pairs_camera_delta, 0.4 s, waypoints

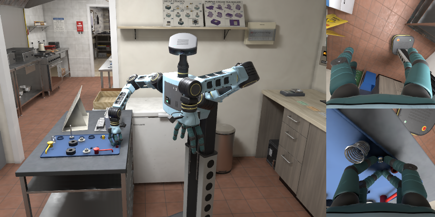R -327 238 1836, -4 96 28, 72 22 -66, 13, tips 19 -15 131, 19 14 131, -19 11 130, -19 -4 130. L 97 133 1053, -1 95 31, -50 -27 82, 112, tips 19 66 131, 19 -66 131, -19 -66 131, -19 66 131. Base. Camera 820, 1 -95 -31

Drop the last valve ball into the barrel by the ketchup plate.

R: position x=-4 y=-63 z=-7 rotation rx=+0.1 ry=+0.3 rz=+0.1 grip=-13 thumb thumb_x=+0 thumb_y=+1 thumb_z=+0 index index_x=+0 index_y=-3 index_z=-1 middle middle_x=+0 middle_y=-1 middle_z=+0 ring ring_x=+0 ring_y=+1 ring_z=-1 | L: position x=-1 y=+0 z=+0 rotation rx=-0.1 ry=+0.0 rz=+0.0 | base forward=+0 left=+0 turn_left=+0.0
